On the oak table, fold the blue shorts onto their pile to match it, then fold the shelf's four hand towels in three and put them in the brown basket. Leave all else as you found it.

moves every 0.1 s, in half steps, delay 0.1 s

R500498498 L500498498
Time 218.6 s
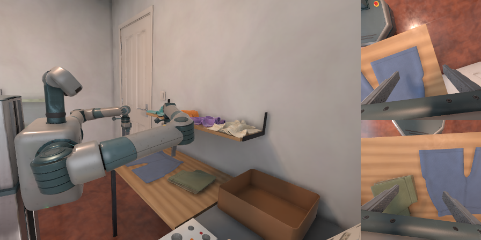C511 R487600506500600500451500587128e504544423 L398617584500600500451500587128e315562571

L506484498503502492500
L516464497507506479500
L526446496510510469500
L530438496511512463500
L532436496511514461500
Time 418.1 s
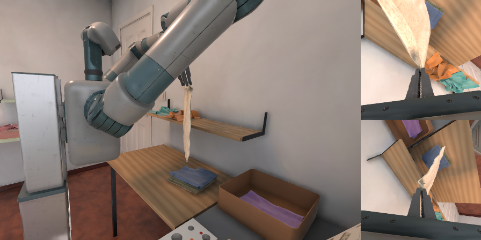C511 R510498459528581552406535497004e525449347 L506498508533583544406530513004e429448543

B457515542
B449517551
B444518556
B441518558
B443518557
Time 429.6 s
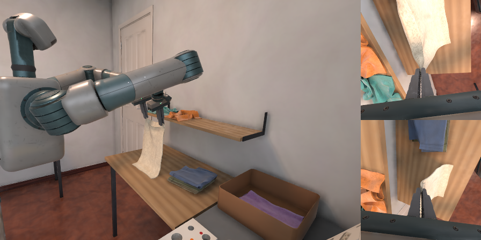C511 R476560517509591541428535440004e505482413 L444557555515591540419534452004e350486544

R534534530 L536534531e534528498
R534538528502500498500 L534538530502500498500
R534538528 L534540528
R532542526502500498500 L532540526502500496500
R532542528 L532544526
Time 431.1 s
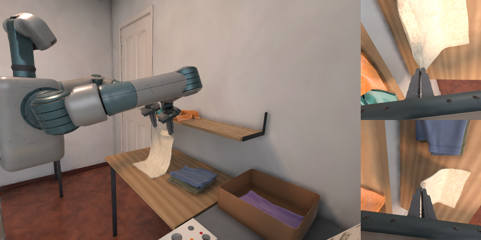C511 R490577529511590543428537441004e506495421 L458575567517589542420537453004e363500543

R498498498
hold
L498498498
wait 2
R485510487498498500500 L485510487498498502500
R472524476498498502500 L472524474496498504500e492508505
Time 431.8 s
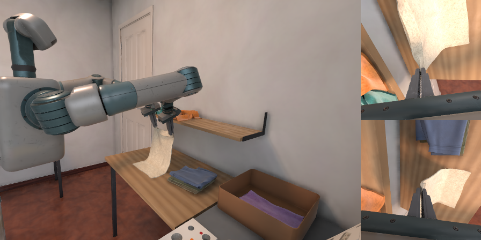C511 R490577529511590543428537441004e507495421 L458575567517589541420537453004e363500543

R461534467496498504500 L461534465494500504500e488506507
R459538465496500504500 L459536463494500504500e483510509
R459538463494500506500 L457536463494500504500
R459540463494500506500 L459538461494500506500
R461540463494498506500 L459540463494498506500
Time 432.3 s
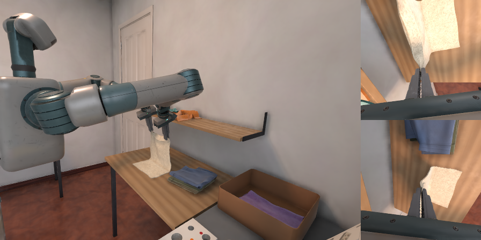C511 R482585522508591541427533440004e508497420 L451582560514591539419533452004e359501545

R461540465494498506500 L459540463494498506500
R459540463494498506500 L459540463494498506500
R457538465494500506500 L459538463492500507500
R459538465494500506500e501516508 L457538463492500507500e490514505
R457540463492500507500 L455540463492500507500
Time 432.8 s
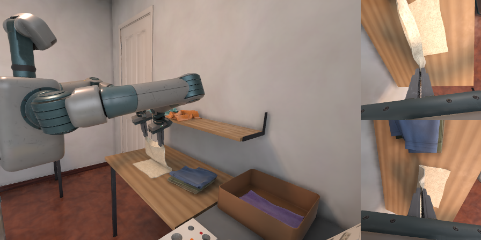C511 R474594515504593538426528439004e509501419 L443591552510593535418528450004e356504547

R455542461493498509500 L455540461493500509500
R451542459491500509500 L453542457493500509500
R451542457491500511500 L451542455491500511500
R449542456491500511500 L447542456491500511500
R449542456491500511500 L447542456491500511500
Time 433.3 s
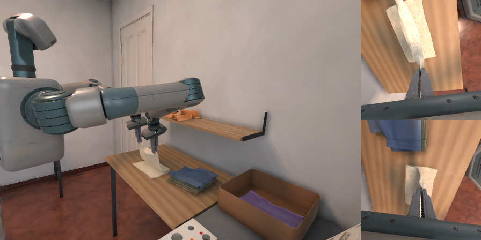C511 R465603507498595532425520437004e509505420 L433600544504595530416520449004e353508549

R451542457491500511500e499526510 L449542458491498511500e494520504
R453542461491500511500 L453542461491500511500
R459542465491498511500 L459540465491500511500
R468540472493500511500 L466540472491500511500
R476538480493500509500 L474538478491500511500
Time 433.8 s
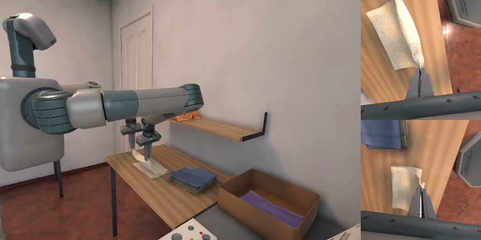C511 R455612499491596526424510436004e509511422 L423609536497597524415511448004e352512550

R487536491493500509500 L487536489493500509500
R500532500494500506500 L502534502494500506500
R515530513496500504500 L519534517496500504500
R528528522496500504500 L532532526496500504500
R538530531 L543530535496500504500e541528487
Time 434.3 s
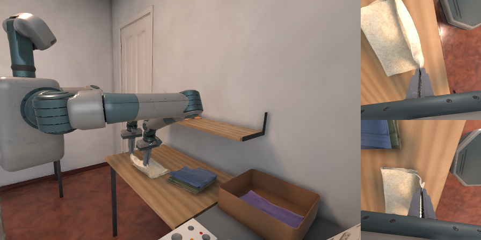C511 R455620499486597522423504436004e510517423 L423617536492598519415503447004e354518549

R543528535498500504500 L549530541e547528485
R543528535498500504500 L549530543498500502500e547526483
R541530533e493528517 L545532539
R536528531 L543532535500500502500
R534526532 L541532533
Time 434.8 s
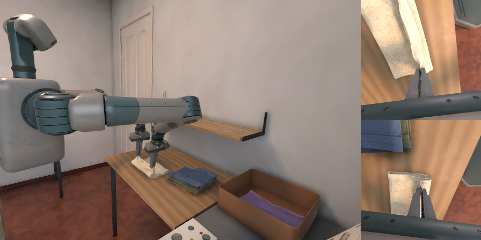C511 R464626506483597520423500436004e509522424 L433624545489598517415500447004e362523546

R534528528 L538534531
R534530528 L538536531
R534530528 L536536531
R530528526 L534536530
R521518518 L524526520
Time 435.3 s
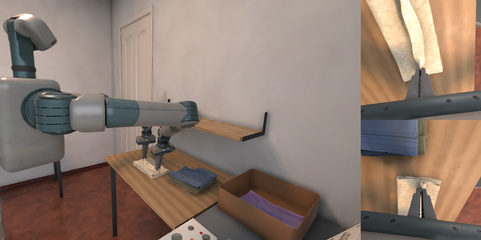C511 R471633513483597520423500436004e507528427 L442632551488598517415499447004e370531542

R511508509
L502502504
hold
hold
hold
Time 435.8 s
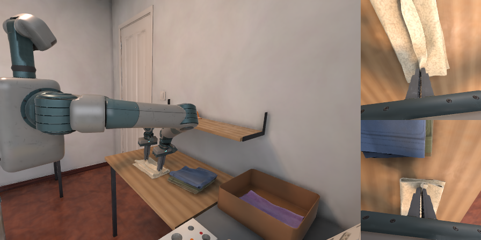C511 R473635514483596520423500436004e506530428 L444634554489598518415500447004e373534540

R500498500500500500520 L500498500500500498520
R500496500498502500539 L500496502500502498540
R500494500 L500494502
R500492500500502498518 L500492502500500500517
R500490502500500498500 L500490502
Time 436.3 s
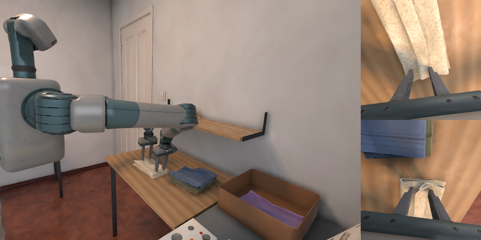C511 R474635515483597520423500437058e506530428 L445634554490598517415500448058e373534540

R500484502500500500503 L502484500500500500503
R502468504 L502470502
R504450504e502472498 L502454502
R506442504 L500442502500504500500
R506444506500500498496 L500442500500508500496
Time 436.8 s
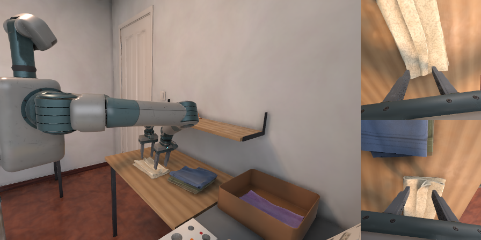C511 R475629516484597520423500437064e507528428 L445629555490598517415500448064e373531540

R504462506 L500456500500522500500
R502480506498500498495 L502472502498534500497
L502484500498544498500
R500496504498500498497 L502488500498546498497e487492509
R498498504498500498500e493502517 L502490498498548498500e486492507
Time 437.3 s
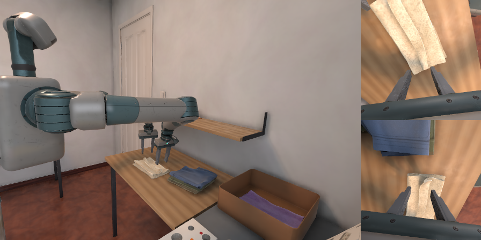C511 R476623517484597519423500437054e507523428 L446622555494598518406500467054e370526542

R498498502498500496500e491500519 L502490498496548500500e488494507
R500496502 L502492498496548500500
R498500502496500498500 L500496498496548500500
L500496498494548500500
R498498502498500498497 L500496498492546503497
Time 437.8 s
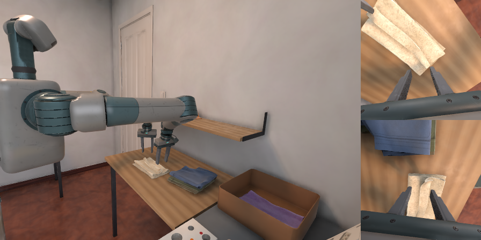C511 R476623518486598517423500437054e506522430 L447620555500599517400500502054e367524544

R500500500 L500498498492546503500
R500498502498500498500 L502498498492546505500
R500498502498500498500 L502498498492548505500e502510498
L502500498490548505500
R500500500 L502500498490548505500
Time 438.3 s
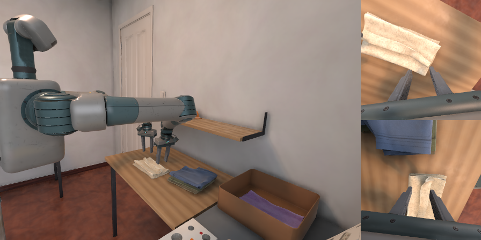C511 R476623518487598515423500437051e504522432 L447620555502599511407498536051e365526545

R500500500498500498500 L500498498490546503500
L500496498492546503500
R498498502 L500498498492546503500e510508495
R498498502500500498500 L500498498492548505500
R500498502498500498500 L502498498492548505500
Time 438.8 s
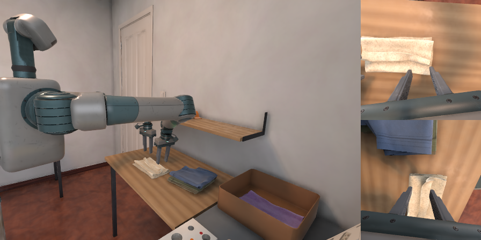C511 R476623519488598514423500437051e504522433 L448621555502600503424499565051e365528545

L502498498494548504500
R500498500498500498500 L500498498496548504500
L500498500498548502500
R500500502 L500500500500548502500
R500500502498500498500 L500500500500546502500
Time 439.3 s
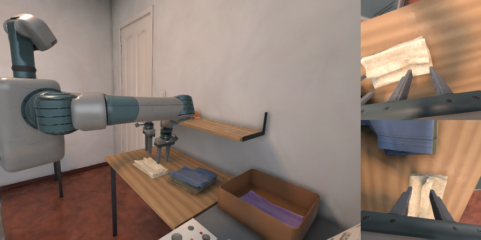C511 R477623519489599513423500437051e503522434 L448621555499600499452500588051e367529544

L502500498500546504500e521506488
R500498502498500496500 L502500498500548504500
L502502498500548504500
R498498502 L500502498500548502500
R498498502498500498500 L500502498500548502500
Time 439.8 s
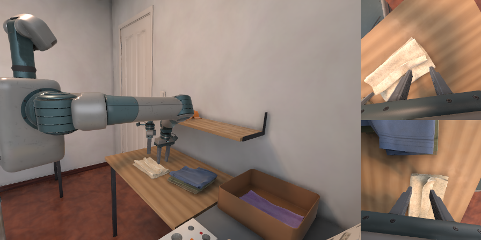C511 R477624520490599512423500437051e502522436 L449621555496600500485500599051e369530543

L500502498500548502500e517502491
R500498502498500498500 L502502498500548502500
L502502498500548502500
R500500500498500498500 L502502498500548502500
R500500500 L500502498500548502500
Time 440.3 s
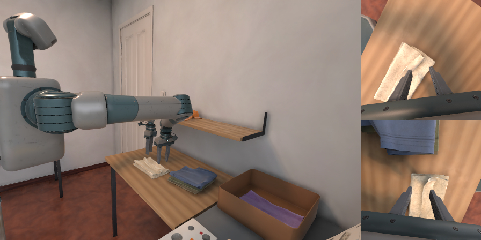C511 R477624521491599510423500437051e501522437 L449622555495600501521500598051e371530541

R498500502498500498500 L500502498500548500500
L500504498500548500500
R498498502498500498500 L500504498502548500500
L502504498502548500500
R500498502498500498500 L502502498502548500500
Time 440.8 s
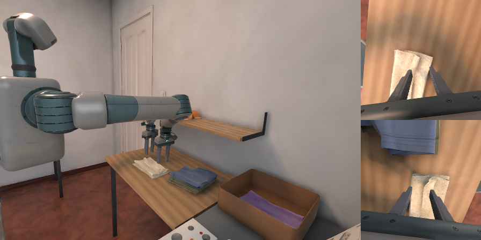C511 R477624521492599509423500437051e500522439 L450623555495600503553500585051e371531541

L502502498500548502500e510504493
R500500502498500498500 L502502498500544502500
L500502498500532500500
R500498500500500498500
hold
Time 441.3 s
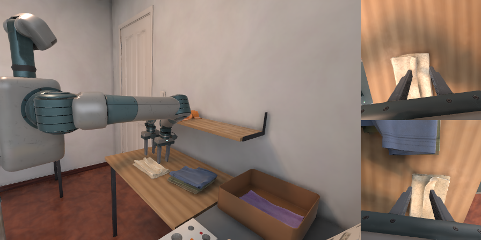C511 R478624522493599508423500437051e499522440 L450624554496600505576500564051e372532541

hold
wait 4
R498496496
hold
hold
hold
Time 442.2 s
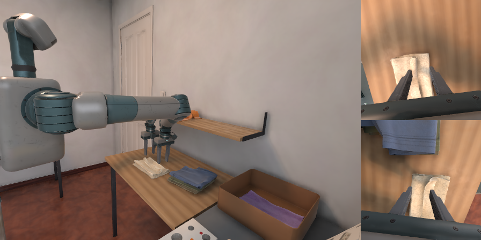C511 R477624522494600508423500437051e499522440 L450624554496600505577500564051e371532541

R479506484500500500493 L481506481502500500493
R458516471 L461514467
R445524462500500500493 L449520456502500502493e467502516
R445526462 L449522458e469504514
R453528465502500502493 L457526461500500500493e473508512
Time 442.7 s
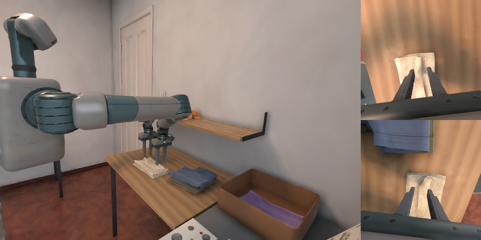C511 R472626518494599508423500437037e499522439 L445626550496600506577499564037e367532543

R462530469 L462530469e479514510
R468530474500500502493 L468530472498500500493
R474528480 L474528478
R481528485500500500493 L481528483498500502493
R489526491 L489526491
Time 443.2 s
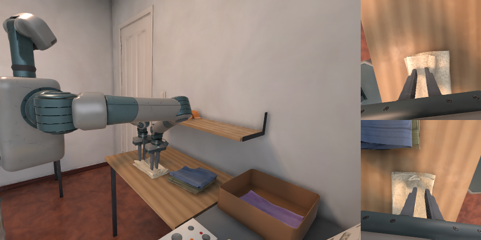C511 R464633512493599508423500437023e500524439 L438633544496600506577500564023e362533546

R496522496500500500494 L498522496500500500494
R502516500500498500495 L502518500500500500495
R506510506 L506510506
R513504509500500500503 L511502509500500500503
R517500513 L517500515
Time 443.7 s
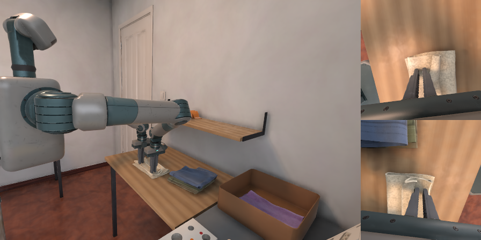C511 R464637512493599508423500436011e499527439 L437638543495600505577500564011e362536545

R523500516500500500505e493504509 L521498518500500500505
R526500520e493508509 L523500518
R526498520500500500506e493510509 L523498518502500500507
R524498520e491512511 L523500518
R526498520502500498507e493514509 L526498520502500498506
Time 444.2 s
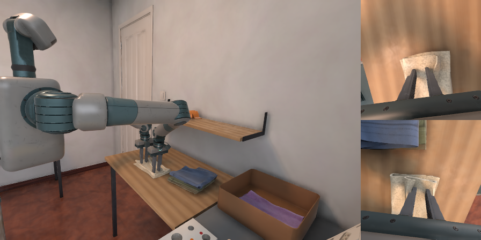C511 R468638515493599508423499436025e499529440 L442638547495600505577501564026e366538543

R526500522e491516511 L528498522
R526500522502500500506e491516511 L528498522500500500506
R526498522500500500500 L526498524
R526498520500500500506 L526498522500500500506
R523500518 L523498518
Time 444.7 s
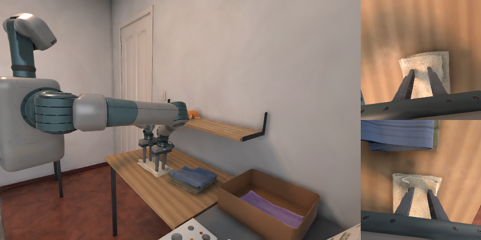C511 R474638520493599508423500436038e497530442 L448638552495600505577501564038e372539540

R521498516502500498506 L519498517502500498506
R517498515 L515498513
R513498511 L511498511
R506496506500500500500 L506494506
R502490500 L502490502
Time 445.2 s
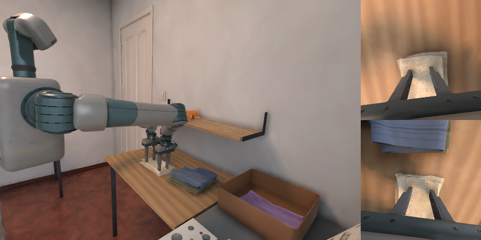C511 R478638524493599509423500436050e496532443 L452638556495600506577500564050e376541537

R496480496 L498480496
R494472494500500500503 L494472494500500500503
R494476494500500500503 L494476494
R496484496500500500503
hold
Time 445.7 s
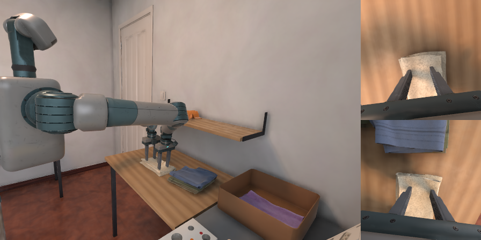C511 R478635524493599508423500436053e497530442 L452634556495600506577500564053e375539538

hold
hold
hold
hold
R506500506502500498500 L506498506
R515500513 L515500515502500498500
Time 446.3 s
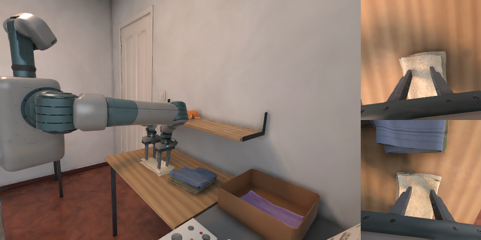C511 R478634524493599508423500436053e497530442 L452634556495600506577500564053e375539538

R522502520502502496500 L522502520
R526502522502502496500 L522502522504500496500
R526502522504500496500 L524502522e532508476
R524500520504500496500e483510515 L522502520504500496500e530508478
R515500513 L515500513
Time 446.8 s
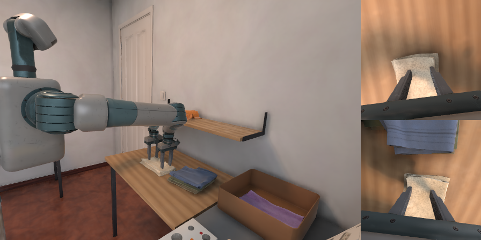C511 R483635528495599510423503437053e495531444 L456635560497600507577498564053e379540535

hold
L500498502
hold
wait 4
L496496496
hold
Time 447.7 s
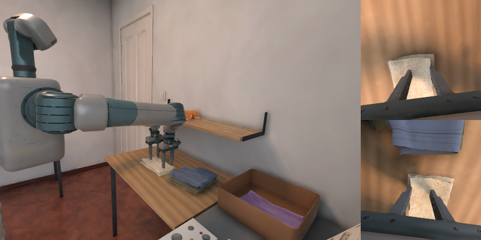C511 R485635529496599511423504437053e494531445 L458635562498600508577497564053e381540533

hold
hold
L498498498
R498506498 L498506498
R498514500 L498514498
R498522500 L498522498
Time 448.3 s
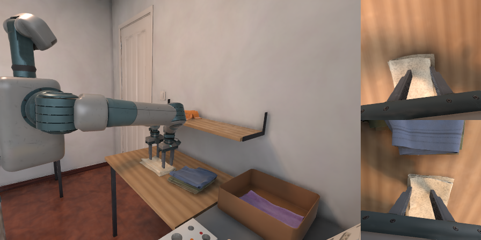C511 R485635529496599511423504437053e494532445 L458635561498600508577497564053e381540534

R498522500 L498524498
R498516498 L498520498
R498504498500500500497 L498514498500500500497
R498500498 L498508498
L498506498
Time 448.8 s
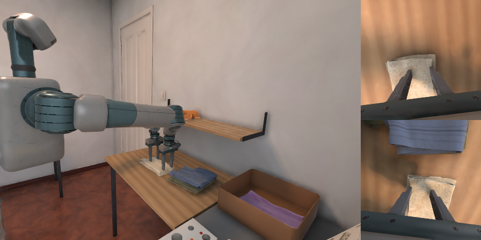C511 R485639530496599511423504437050e493534446 L458639562498600508577496564050e382543532

R498504500
hold
R498504498
R498504498500500500497 L496506498500500500497
hold
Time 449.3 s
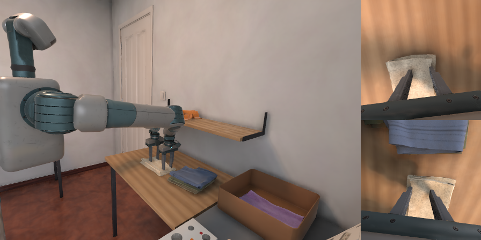C511 R485639530496599510423504437050e493535446 L458639562498600508577497564050e382543532

R498504500500500500497 L496506498500500500497
hold
hold
R498506498
R498506498502500500497 L498506498500498500497
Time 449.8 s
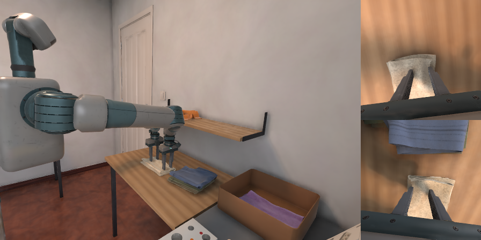C511 R485639530496599510423503437045e493535446 L458639561498600508577497563045e382543532

hold
R500504498500500500497 L498506498500500500497
hold
R500506498500500498497 L496506498500500500497
hold
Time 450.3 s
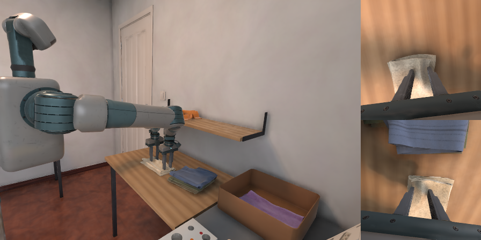C511 R485639530496599510423503437037e493535446 L458639561498600507577497564037e382544532

R498506498500500498497 L496506498500500500497
R498506498500500500500
R500506498500500500497 L496506500500500500497
hold
R500506498500500500497 L498506500502500500497
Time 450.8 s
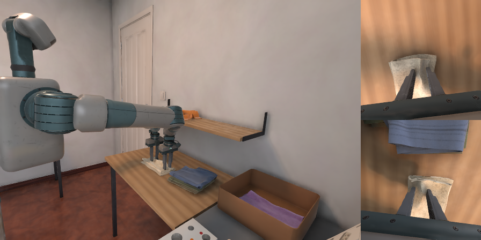C511 R485639530496599510423503436033e493535446 L458639561498600507577497564032e382544532

hold
R498504498500500500497 L498506498500500500497
hold
R498506498500500498497 L496506498500500500497
hold
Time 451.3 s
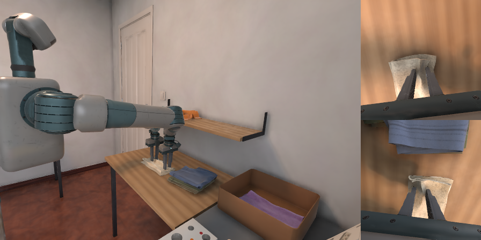C511 R485639530496599510423503437026e493535446 L458639562498600508577497564026e383544532

R500504498500500500497 L496506498500500500497
hold
R500506498500500500497
L496506498500500500497
R498506496500500500497
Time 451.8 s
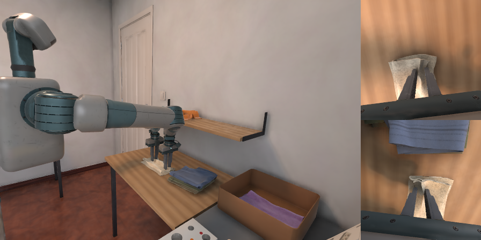C511 R485639530496599510423504437022e493535446 L458639562498600508577497564021e382544532

L496506498500500500497
R498506496500500500497
L496506498500500500497
R498506496500500500497
L496506498500500500497
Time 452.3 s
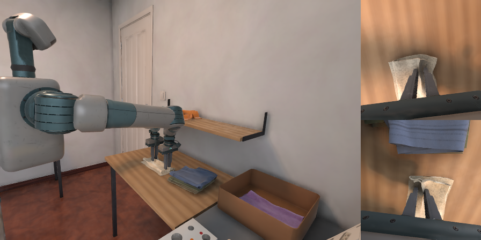C511 R485639530496599511423504437017e493535446 L458639562498600508577497564018e382544532

R498506496500500500497
L496508498
R498506496500500500497 L496508498500500500497
L496506498
R498506496498500500497 L496506498500500500497
hold
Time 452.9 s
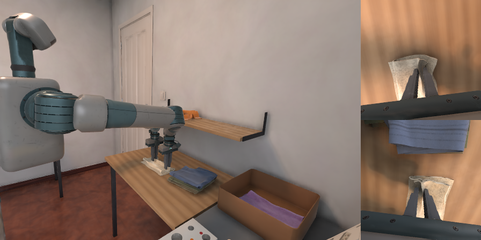C511 R485639530496599511423504437015e493535445 L458639562498600508577496564015e382544532

R498506496498500500497 L496506498500500500497
hold
R498506496500500500497 L496508498500500500497
hold
R498506496500500500497 L496506498500500502497
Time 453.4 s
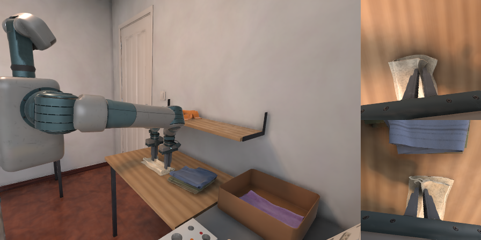C511 R485639530496599511423504437013e493535446 L458639561499600508577496564012e382544532

hold
R498508496498500500497
L496508498
R498506496
hold
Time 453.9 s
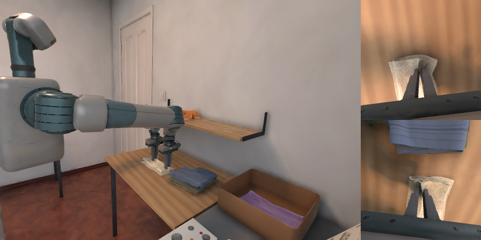C511 R485639530496599511423504437013e493535446 L458639561498600508577497563012e382544532

hold
R496498494 L494498496
R491488493 L494490496500498500500
R491482491498498500497 L494482494500498498500
R491476491500498500500 L492476495500498498497
R491472491500498500497 L491472493502500498500
